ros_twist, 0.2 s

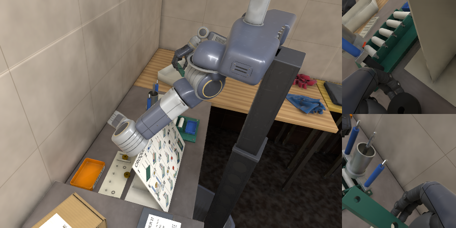R 422 -310 1078, 0 1 -100, 71 71 0, 25, tips 15 24 124, 24 64 126, 6 64 125, -10 43 56, -22 42 51. L 402 131 839, 0 0 -100, 3 100 0, 52, tips 15 -12 124, 23 -79 125, 6 -79 125, -10 -40 60, -21 -40 54. Base. Camera -123 825 1744, 34 -69 -63, -85 -52 10

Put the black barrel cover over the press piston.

right_twist: {linear: {x: 0.000, y: 0.000, z: 0.000}, angular: {x: 0.00, y: 0.00, z: 0.00}}
right_gripper: {position: 0.010}
right_thumb: {thumb_x: 0.000, thumb_y: 0.000, thumb_z: 0.000}
right_index: {index_x: 0.000, index_y: 0.000, index_z: 0.000}
right_middle: {middle_x: 0.000, middle_y: 0.000, middle_z: 0.000}
right_ring: {ring_x: 0.000, ring_y: 0.000, ring_z: 0.000}
right_little: {little_x: 0.000, little_y: 0.000, little_z: 0.000}
left_twist: {linear: {x: -0.002, y: 0.001, z: 0.007}, angular: {x: 0.00, y: 0.00, z: 0.00}}
left_gripper: {position: 0.038}
left_thumb: {thumb_x: 0.000, thumb_y: 0.000, thumb_z: 0.000}
left_index: {index_x: 0.000, index_y: 0.000, index_z: 0.000}
left_middle: {middle_x: 0.000, middle_y: 0.000, middle_z: 0.000}
left_ring: {ring_x: 0.000, ring_y: 0.000, ring_z: 0.000}
left_little: {little_x: -0.001, little_y: -0.003, little_z: -0.005}
cmd_vel: {linear: {x: 0.000, y: 0.000}, angular: {z: 0.00}}
